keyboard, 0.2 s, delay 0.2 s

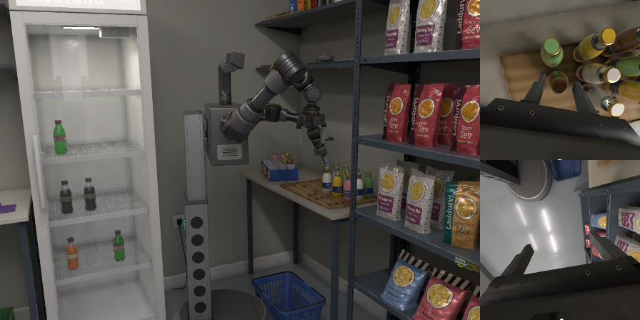R 311 296 1873, -1 100 0, 91 1 42, 110. L 522 546 2556, 38 93 0, 0 0 -100, 52. Base. Camera 1499, 0 20 98, 100 2 0

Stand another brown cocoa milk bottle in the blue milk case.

L> x33
